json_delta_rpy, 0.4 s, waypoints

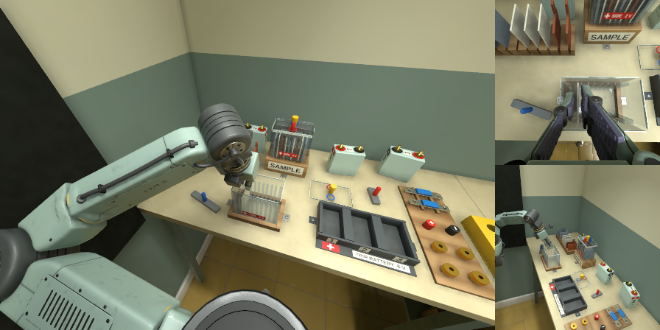R 592 -9 122, 42 -14 -89, -33 -94 -1, 12. Base. Head -2 42. Camera 240 -3 497, 74 -3 -67, -3 -100 0

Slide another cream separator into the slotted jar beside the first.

{"arm": {"position": {"x": 48.2, "y": 16.0, "z": 42.3}, "rotation": {"roll": 0.0, "pitch": 0.5, "yaw": -0.1}, "grip": 0.13}, "base": {"forward": -0.1, "left": 0.1, "turn_left": 0.0}}
